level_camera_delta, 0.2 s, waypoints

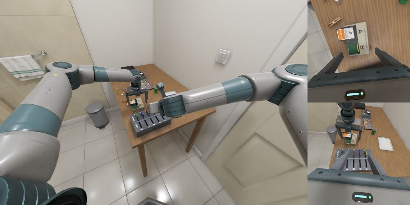R 9 400 451, -23 64 73, 95 0 30, 76. L -130 541 642, -5 99 16, 95 0 31, 128. Camera 614, 0 64 77, 100 0 0

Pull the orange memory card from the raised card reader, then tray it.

R500500500 L497527504
